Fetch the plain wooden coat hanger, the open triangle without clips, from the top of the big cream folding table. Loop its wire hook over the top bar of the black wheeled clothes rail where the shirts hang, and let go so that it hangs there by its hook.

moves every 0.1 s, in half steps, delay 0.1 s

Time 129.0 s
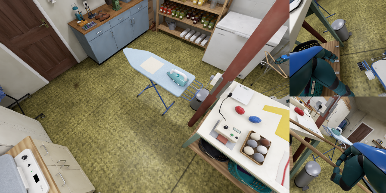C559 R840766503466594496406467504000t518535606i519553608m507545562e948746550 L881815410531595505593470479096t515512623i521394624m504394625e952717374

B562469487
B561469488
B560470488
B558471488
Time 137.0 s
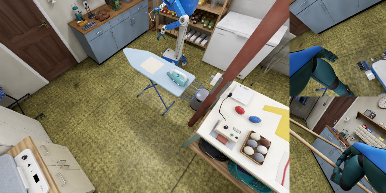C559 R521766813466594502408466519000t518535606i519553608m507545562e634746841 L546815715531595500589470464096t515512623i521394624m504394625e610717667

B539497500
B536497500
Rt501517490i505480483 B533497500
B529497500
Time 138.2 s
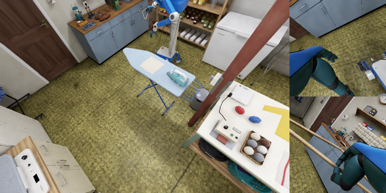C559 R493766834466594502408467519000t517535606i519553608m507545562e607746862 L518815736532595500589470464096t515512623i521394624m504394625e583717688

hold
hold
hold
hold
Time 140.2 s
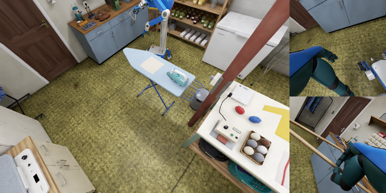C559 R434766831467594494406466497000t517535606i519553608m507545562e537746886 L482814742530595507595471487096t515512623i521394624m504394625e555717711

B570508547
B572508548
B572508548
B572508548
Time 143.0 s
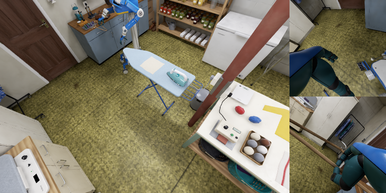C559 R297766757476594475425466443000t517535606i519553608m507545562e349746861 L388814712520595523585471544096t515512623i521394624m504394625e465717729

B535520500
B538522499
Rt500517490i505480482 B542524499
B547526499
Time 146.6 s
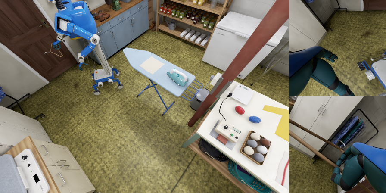C559 R163766622476594476424466444000t517535606i519553608m507545562e216746726 L252815576521595523586471542096t515512623i521394624m504394625e330717592

B526483509
B531479510
B536476512
B541474514
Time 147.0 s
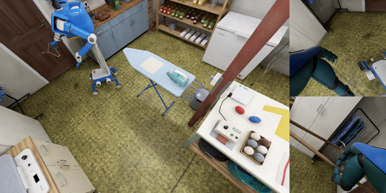C559 R150766623477594476426466442000t517535606i519553608m507545562e201746729 L241815579520595524585471545096t515512623i521394624m504394625e319717598

B545471515
B549467516
B552466517
B556464519
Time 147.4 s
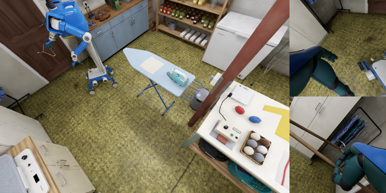C559 R130766625478594474428466439000t517535606i519553608m507545562e176746733 L223815585519595525582471548096t515512623i521394624m504394625e299717607

B558463520
B559462520
B560461519
B560461519
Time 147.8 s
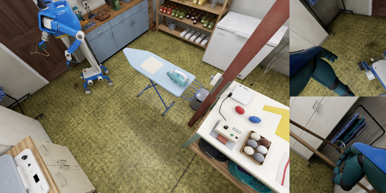C559 R103766626479594473432466435000t517535606i519553608m507545562e143746735 L198815591518595526579471553096t515512623i521394624m504394625e273717618

B561461520
B560462520
B558462519
B557463519
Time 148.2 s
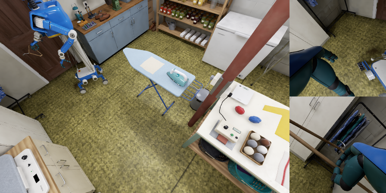C559 R074766625481594472436466431000t517535606i519553608m507545562e108746737 L171814596516595527576471558096t515512623i521394624m504394625e245717627

B555465518
B552467517
B548468516
B543472515
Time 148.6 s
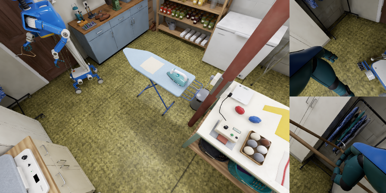C559 R048766623483594471440466427000t517535606i519553608m507545562e075746736 L146814599515595528573471562096t515512623i521394624m504394625e218717634

B540474513
B535477512
B530480510
B524484508
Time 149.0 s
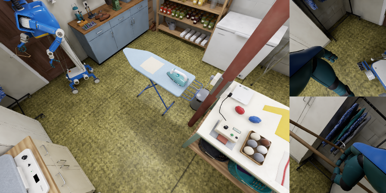C559 R029766620484594470443467425000t517535606i519553608m507545562e052746735 L128814601514595528570470565096t515512623i521394624m504394625e199717639

B519488506
B513491504
B507495503
hold
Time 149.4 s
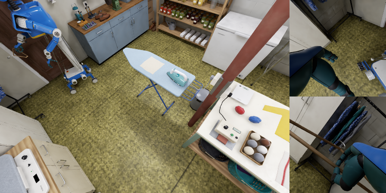C559 R019766618485594470444467424000t517535606i519553608m507545562e041746733 L119814601513595529569470566096t515512623i521394624m504394625e189717640

Rt502516491
hold
hold
hold
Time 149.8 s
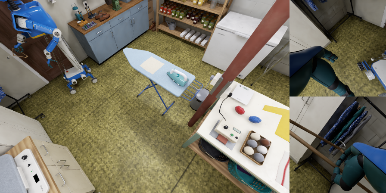C559 R020766618484594470445466424000t517535606i519553608m507545562e040746733 L120815601513595529569471566096t515512623i521394624m504394625e189717640

hold
hold
hold
hold
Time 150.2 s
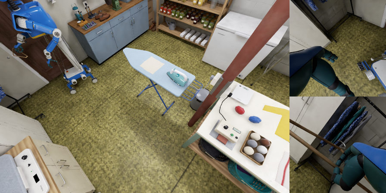C559 R020766618485594470445466424000t517535606i519553608m507545562e040746733 L119815601513595529569471566096t515512623i521394624m504394625e189717640

R499502504495502503500
R498506507488506509500
R497508511479508516500
R497508511472508519500
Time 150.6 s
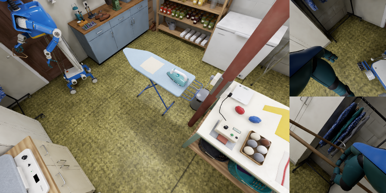C559 R019767618481592467444462426000t517535606i519553608m507545562e043747735 L119815601513595529569470566096t515512623i521394624m504394625e189717640

R496502509470502520500
R493494504470498520500
R488486501468492518500
R487482497467488515500
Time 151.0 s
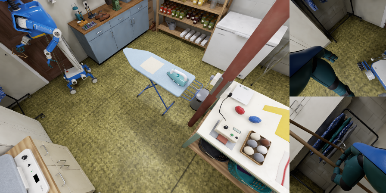C559 R018767619469581450449441437000t517535606i519553608m507545562e055747742 L120814601513595529569471566096t515512623i521394624m504394625e189717641

R484476496468484512500
R483468496469482510500
R479462499469480508500
R477458500468480506500
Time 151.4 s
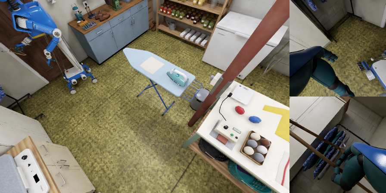C559 R015762618469564430461424448000t517535606i519553608m507545562e065746742 L120815601513595529569471566096t515512623i521394624m504394625e189717640

R476452502468478504500
R474446504470478503500e499508478
R471440507470478503500
R470438512470478503500
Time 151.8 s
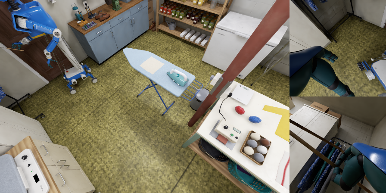C559 R010752617479546414471413460000t517535606i519553608m507545562e068748738 L120815601513595529569471566096t515512623i521394624m504394625e189717640

R471434516470476503500
R471430517470476503500
R472426521470476503500
R473422525470476505500
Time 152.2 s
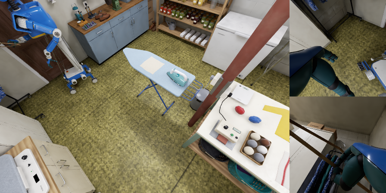C559 R005738620493527404479405475000t517535606i519553608m507545562e061749736 L120815601513595529569471566096t515512623i521394624m504394625e189717641

R474420529471476507500
R475420533471476507500
R479418538471476507500e457498486
R480418542471476509500e457496484
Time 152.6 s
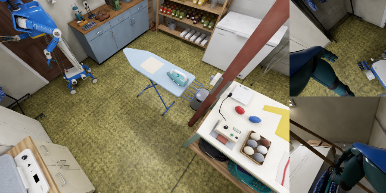C559 R000721625509506401486401492000t517535606i519553608m507545562e050749734 L120815601513595529569471566096t515512623i521394624m504394625e189717640

R482418544471476509500e453494485
R486422543474478511500e453492487
R489434538480480509500e462492489
R493452529485486506500e471494491
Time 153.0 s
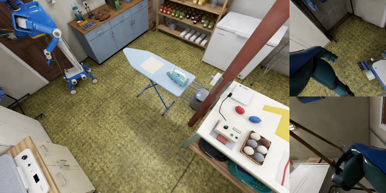C559 R000704634526488404492401510000t517535606i519553608m507545562e041747732 L119815601513595529569471566096t515512623i521394624m504394625e189717640

R496472516490492502500
hold
hold
hold
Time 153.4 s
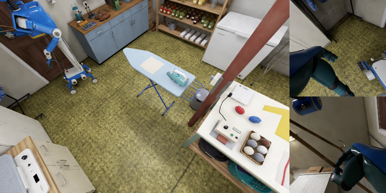C559 R000698638533482407494402517000t517535606i519553608m507545562e037746730 L119815601513595529569471566096t515512623i521394624m504394625e189717640

hold
hold
R502498500
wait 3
B502500500
B507501501
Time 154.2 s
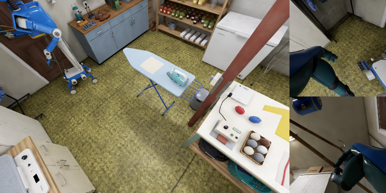C559 R000698638533482407494402517000t517535606i519553608m507545562e037747730 L119815601513595529569471566096t515512623i521394624m504394625e189717640

B514501501
B522502502
R494502493 B530503502
B538503503
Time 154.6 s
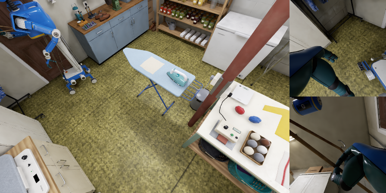C559 R000697635533482407494402517000t517535606i519553608m507545562e032747726 L116814598513595528569471567096t515512623i521394624m504394625e185717637

B544504504
B550504504
B556505504
B559505505
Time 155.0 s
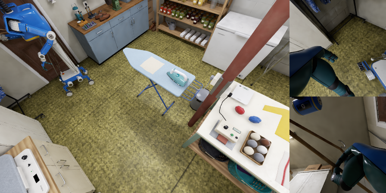C559 R000698622534482408494402517000t517535606i519553608m507545562e017747714 L102814586512595529568471567096t515512623i521394624m504394625e170717626

B563506505
B567506505
B570506506
B571506506
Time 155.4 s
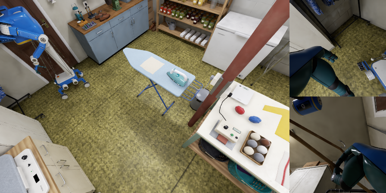C559 R000698602536482408494402517000t517535606i519553608m507545562e000747695 L082814569512595529567471568096t515512623i521394624m504394625e150717610

B570507506
B570507506
B570506506
B567506505
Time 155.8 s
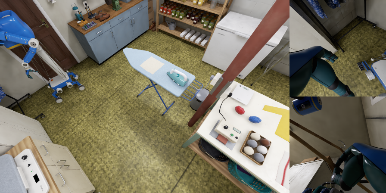C559 R000698580537482409493402516000t517535606i519553608m507545562e000747674 L059814549512595529565470570096t515512623i521394624m504394625e127717591

B564506505
B560505505
B555505505
B550505504
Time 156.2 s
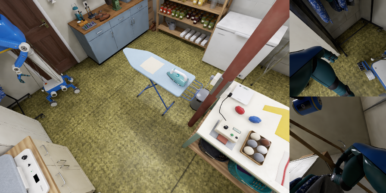C559 R000698559539482410493402516000t517535606i519553608m507545562e000747654 L038815530511595530564470571096t515512623i521394624m504394625e106717574

B545504503
B539503503
B532503503
B524502502
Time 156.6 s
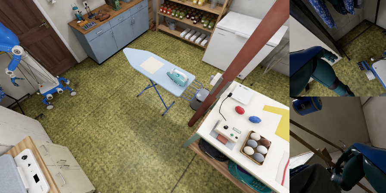C559 R000698544540482410493402516000t517535606i519553608m507545562e000747639 L025815517511595530564470571096t515512623i521394624m504394625e091717561

B517501501
B508500501
hold
hold
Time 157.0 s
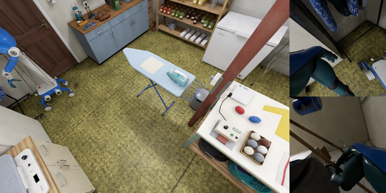C559 R000698538540482410492402516000t517535606i519553608m507545562e000747634 L019815511511595530563470572096t515512623i521394624m504394625e086717556

hold
hold
hold
R489494480500494502500
